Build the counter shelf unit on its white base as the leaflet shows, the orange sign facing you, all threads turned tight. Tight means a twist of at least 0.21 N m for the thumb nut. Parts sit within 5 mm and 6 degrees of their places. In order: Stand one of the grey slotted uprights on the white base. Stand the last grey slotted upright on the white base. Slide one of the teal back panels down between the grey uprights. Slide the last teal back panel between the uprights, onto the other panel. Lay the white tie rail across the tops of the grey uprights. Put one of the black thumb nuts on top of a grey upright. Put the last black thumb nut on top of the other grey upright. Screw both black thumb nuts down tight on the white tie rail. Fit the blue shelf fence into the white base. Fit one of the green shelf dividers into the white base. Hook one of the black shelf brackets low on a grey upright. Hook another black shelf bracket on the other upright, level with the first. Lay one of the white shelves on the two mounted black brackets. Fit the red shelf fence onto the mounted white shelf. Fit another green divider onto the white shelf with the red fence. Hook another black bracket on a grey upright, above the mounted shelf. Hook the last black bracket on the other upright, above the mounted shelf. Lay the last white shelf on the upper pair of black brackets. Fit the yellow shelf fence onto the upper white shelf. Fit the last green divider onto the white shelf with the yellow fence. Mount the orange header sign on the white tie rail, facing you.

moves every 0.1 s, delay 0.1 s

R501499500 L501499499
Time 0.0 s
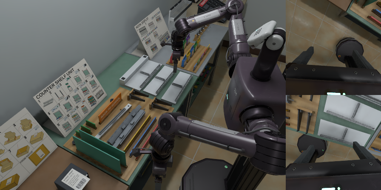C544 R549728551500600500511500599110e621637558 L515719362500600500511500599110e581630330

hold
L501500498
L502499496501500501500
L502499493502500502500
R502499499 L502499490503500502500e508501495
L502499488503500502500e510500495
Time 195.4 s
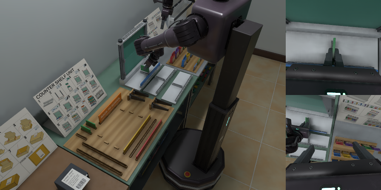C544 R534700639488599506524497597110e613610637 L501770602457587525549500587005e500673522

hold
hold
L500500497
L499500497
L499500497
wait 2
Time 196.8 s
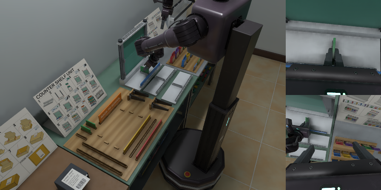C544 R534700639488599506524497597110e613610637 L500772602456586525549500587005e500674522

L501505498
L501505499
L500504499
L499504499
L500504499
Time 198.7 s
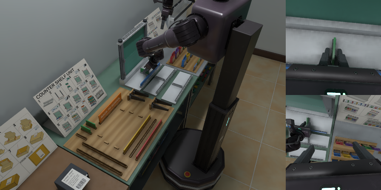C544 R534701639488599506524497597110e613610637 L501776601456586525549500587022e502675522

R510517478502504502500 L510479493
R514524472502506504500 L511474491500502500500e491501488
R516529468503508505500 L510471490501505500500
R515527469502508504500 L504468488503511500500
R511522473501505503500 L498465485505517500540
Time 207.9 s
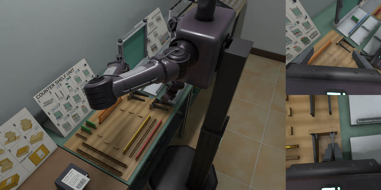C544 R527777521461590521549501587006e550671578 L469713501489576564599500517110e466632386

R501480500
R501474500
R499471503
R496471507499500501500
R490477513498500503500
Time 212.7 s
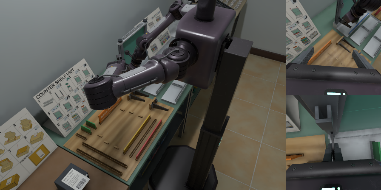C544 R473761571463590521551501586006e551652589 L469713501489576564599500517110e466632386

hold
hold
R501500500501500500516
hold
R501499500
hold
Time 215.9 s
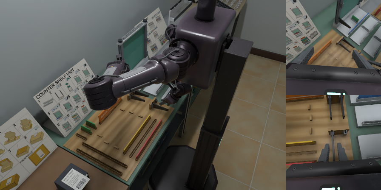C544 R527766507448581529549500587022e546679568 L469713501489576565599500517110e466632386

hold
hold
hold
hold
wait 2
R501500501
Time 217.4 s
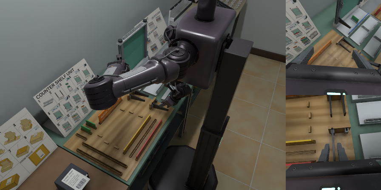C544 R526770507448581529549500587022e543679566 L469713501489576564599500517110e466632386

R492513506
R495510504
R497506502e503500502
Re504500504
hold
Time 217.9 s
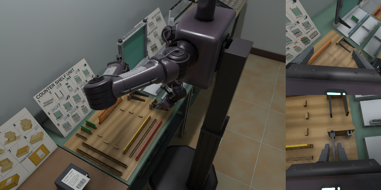C544 R521777509448580529549501587022e541678564 L469713501489576565599500517110e466632386

R501500500
R501500500500500500478
hold
hold
hold
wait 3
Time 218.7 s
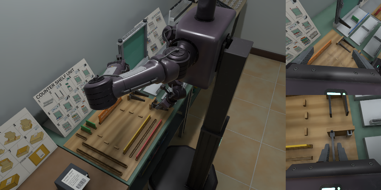C544 R522777509448581529549501587022e541678564 L469713501489576565599500517110e466632386

hold
hold
hold
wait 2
R501494501
R501488501
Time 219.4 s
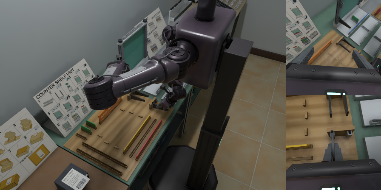C544 R522777509448581529549501587006e541678564 L469713501489576565599500517110e466632386

R501480500
R501475501
R501474507500500500500
R499474515500500499500
R497475527499500498500
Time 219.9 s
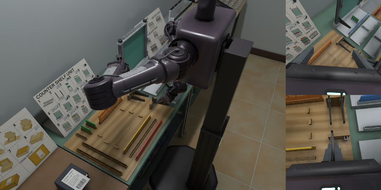C544 R521765512449581528549501587006e544675571 L469713501489576565599500517110e466632386

R497476540498500497500
R496478550498500496500e527459539
R496480556498501496500e530454536
R497484559498501496500e540454532
R497487559498501496500e558464528
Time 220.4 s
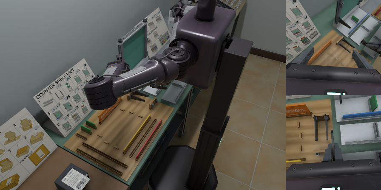C544 R518753540456586525549500587006e562650594 L469713501489576564599500517110e466632386

R497490559498501497500e572479519
R498492560497500499500e573487508
R499494562497500499500e562491500
R499495563498501500500e544489497
R499497562498501500500
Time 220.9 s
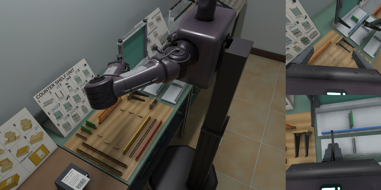C544 R516749574459589521550503586006e596641598 L470712501489576564599500517110e466632386

R498498561498501501500
R499499560497501502500
R501501560497501504500
R501502560497500506500
R502503559497500507500
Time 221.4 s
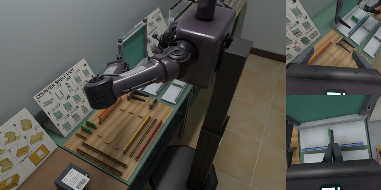C544 R515750608454587516551511586006e605638597 L469713501489576564599500517110e466632386

R502504558498501508500
R502504555499500509500e488504503
R502504546499500507500
R501501537500500506500
R502501523
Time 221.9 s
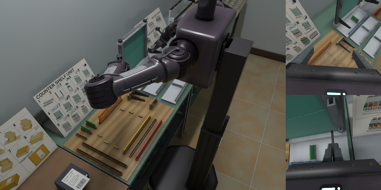C544 R516752636442581513548521585006e600640598 L469713502489576564599500517110e466632386

R501500513
R500499505
hold
hold
hold
hold
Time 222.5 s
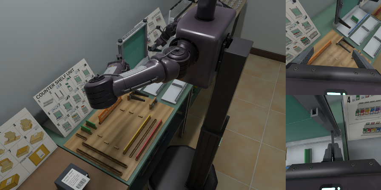C544 R516753640442580514548521585006e599641598 L469713501489576564599500517110e466632386

R500498498
R500498497
hold
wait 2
R498501499
R495503500
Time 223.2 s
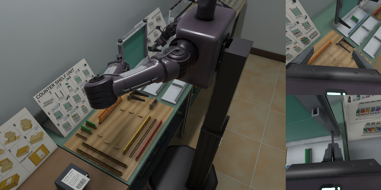C544 R515753639442580514548521585006e598642598 L469713501489576564599500517110e466632386

R494503501
R495502502
R497502501
R499502501
R501502501503500499500
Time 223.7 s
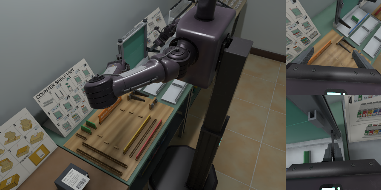C544 R513755641442580514548521585006e595643598 L469713501489576564599500517110e466632386

R501501501506500497500
R501501500508500495500
R500502499510501494500
R500502499509501494500
R501501499507500496500
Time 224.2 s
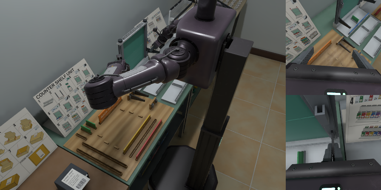C544 R513757640449582525550504587006e594643598 L469713501489576564599500517110e466632386

R501499499504500498500
hold
hold
R501500500
R501502499
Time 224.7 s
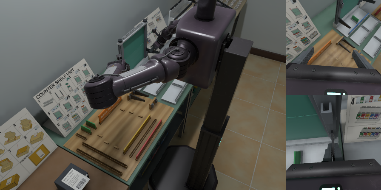C544 R513757640450582528549500587006e593643598 L469713501489576564599500517110e466632386

R501505499
R501507499
R501506498
R501504498
hold
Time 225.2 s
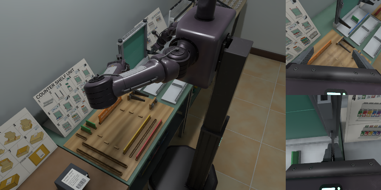C544 R513761640450582528550500587006e592645598 L469713501489576564599500517110e466632386

hold
hold
R501499499500500500516
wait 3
R500499498
hold
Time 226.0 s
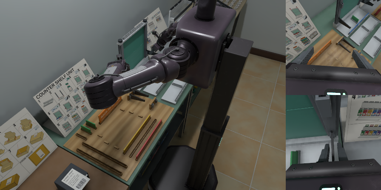C544 R513761640450582528550500587022e591645598 L469713501489576564599500517110e466632386

R501496497
R504492496
R508486495e509490501
R512481493
R514477490
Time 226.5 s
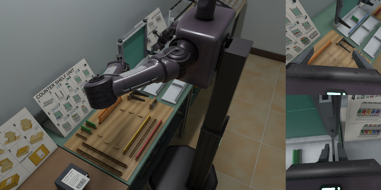C544 R514758639450582528550500587022e594643598 L469713501489576564599500517110e466632386

R514477485499499500500
R513480477498499498500
R512485467496498495500
R510492457493498492507
R509502449490498488500
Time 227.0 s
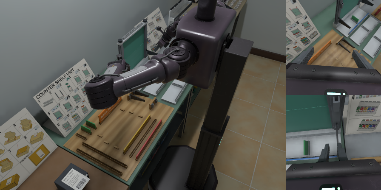C544 R522747629453585525548501587022e608637596 L469713501489576564599500517110e466632386

R510514446490499485500
R510525447491500484500
R512534450493501485500e463509509
R512538454496501488500e462512507
R510536461498501492500e467516503
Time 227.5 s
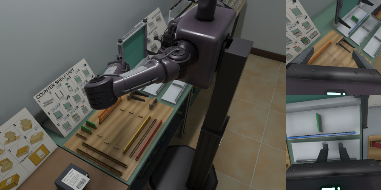C544 R528757601476597510548503587029e600638598 L469713501489576564599500517110e466632386

R509531468499502496500e476515501
R507522476500501498500e484514499
R505513485
R502506492
R501502496
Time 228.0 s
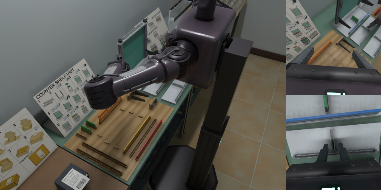C544 R532772586485598509550500587029e589646598 L469713501489576564599500517110e466632386

hold
hold
hold
hold
R499506500
R498513501
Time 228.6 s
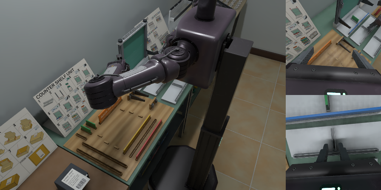C544 R532774585485598509550500587029e588647598 L469713501489576564599500517110e466632386

R497518502
R497520502
R498516501
R499509500
R500504499
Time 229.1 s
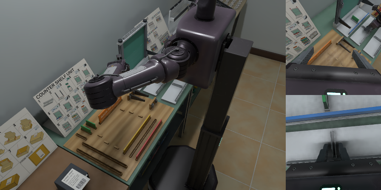C544 R530782586485599508550500587029e583652597 L469713501489576564599500517110e466632386

hold
hold
R501499500500501500471
hold
hold
hold
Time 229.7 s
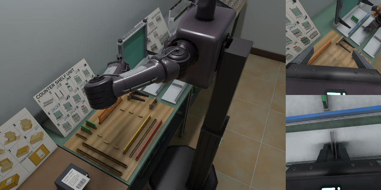C544 R530783586485599508551500586016e582653597 L469713501489576564599500517110e466632386

hold
hold
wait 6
R501494500
R501488500
R500478499
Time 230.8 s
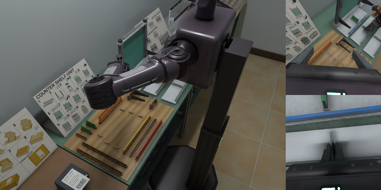C544 R530781587485599509551500586012e584651597 L469713501489576564599500517110e466632386

R500467498
R500456498500499500500e516477504
R499448496
R497442495500499499500
R496440496499499498500
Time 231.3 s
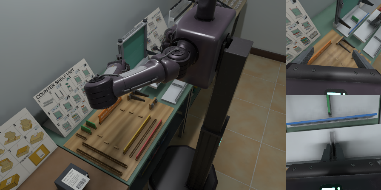C544 R530760586485599508550500587012e593642599 L469713501489576564599500517110e466632386

R492446499
R489456503500498499500
R485468508500498499500
R481480511
R475493516e478497505
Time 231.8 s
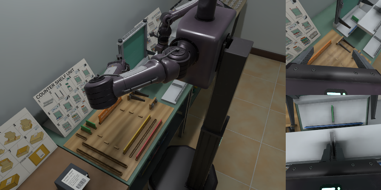C544 R524737588487599507548500588012e599635599 L469713501489576564599500517110e466632386

R470503521501500501500e470499504
R464513524502501502500e465503503
R461519524502501503500e462507501
R464520519502501503500
R471517514
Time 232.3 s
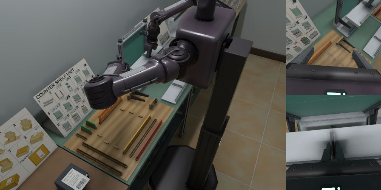C544 R503744601484598509549500587012e579637599 L469713501489576564599500517110e466632386

R480511508
R489506504
R496501500500500501500
R500499499
hold
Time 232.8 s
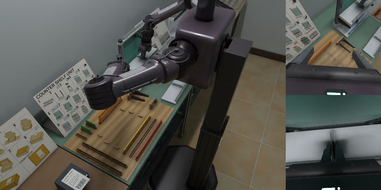C544 R497748603483598509549500587012e572640598 L469713501489576564599500517110e466632386

hold
hold
R500500499
R501502499
R501504499500501501500
R501504499
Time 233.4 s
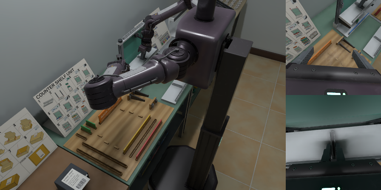C544 R497749603483598509549500587012e572640598 L469713501489576564599500517110e466632386

R501504499
R501504499
R501504499
R500503499
R500503499
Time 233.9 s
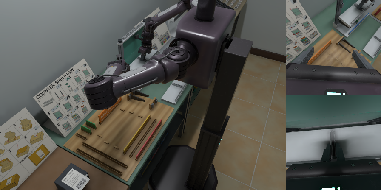C544 R497753603482598509550501587012e571642598 L469713501489576564599500517110e466632386

R501504499
R501504500
R501503500
R501501500
R500499500
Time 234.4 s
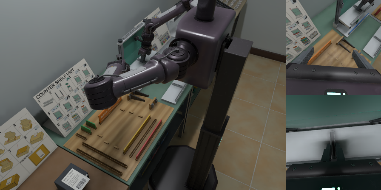C544 R497755604483598510550500587012e570643598 L469713501489576564599500517110e466632386

hold
hold
R500500500501500501516
hold
hold
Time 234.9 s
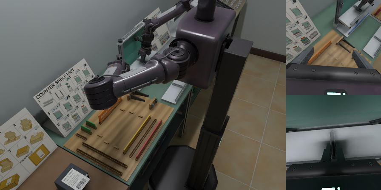C544 R496755604482598510549500587012e570643598 L469713501489576564599500517110e466632386

hold
hold
hold
R502498499
R503493499
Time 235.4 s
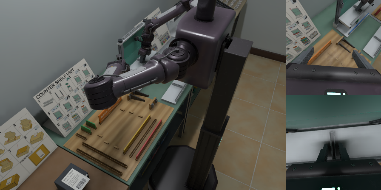C544 R496755604482598510550500587028e570643598 L469713501489576564599500517110e466632386

R503487498
R504481497e504490502
R505478494
R504480487499498500500
R504486478499496500500
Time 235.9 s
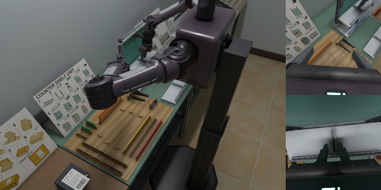C544 R498747602482598510549500587028e574639599 L469713501489576564599500517110e466632386

R503491464500492502500
R503495452499489502500
R503499443499486502500e495502499
R502503438499483503500e491502499
R502505436498481504500e489505498
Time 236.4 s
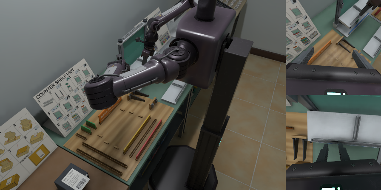C544 R500744578477597504531503595028e576639599 L469713501489576564599500517110e466632386

R503506436498480504494e486508497
R503507437499479504500
R503508438499478504500
R503508439498477505500
R504509440498476506500e479513492
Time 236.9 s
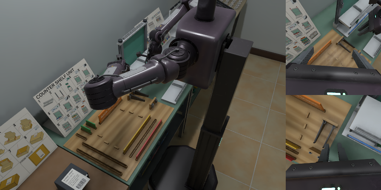C544 R501748543471595491491506599022e568643597 L469713501489576564599500517110e466632386

R506510441498476506500e477512491
R506510442498476507500e476515488
R506511442497475507500e477517487
R506512442497476507500e476519484
R507513442497477508500e475521480
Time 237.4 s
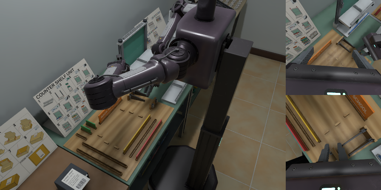C544 R504754511468591472446507584022e556652591 L469713501489576564599500517110e466632386

R509515441497478508500e474522477
R509517441497480507500e475524473
R509518440496482506500e476526468
R509519441496486505500e479527465
R509519445497490505500e483527463
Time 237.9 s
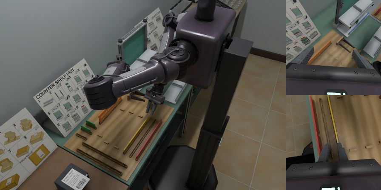C544 R508764478471584455418502557022e542665577 L469713501489576564599500517110e466632386

R508516454499493503500
R506513464499496502500
R504509476
R504505487
R502501495
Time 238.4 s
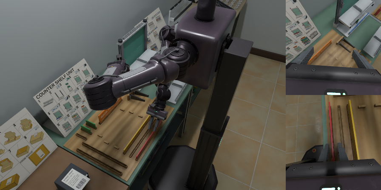C544 R511771457472582450413500549022e536677560 L469713501489576565599500517110e466632386

R501500499
hold
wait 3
R502500501
R502500502
hold
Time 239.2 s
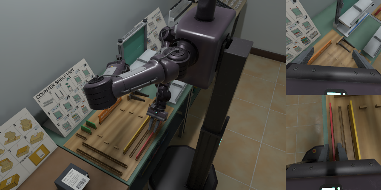C544 R511772456471582450413500549022e536678559 L469713501489576565599500517110e466632386

hold
R501500500
R500503498
R499507495
R497512493
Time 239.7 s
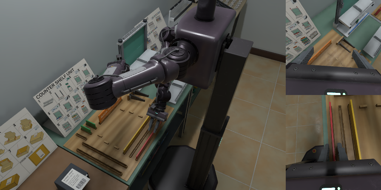C544 R511773456472582450413500549022e536678558 L469713501489576564599500517110e466632386

R496514491
R496514492
R497512493e506512490
R499509495e507510494
R500505498e503505495
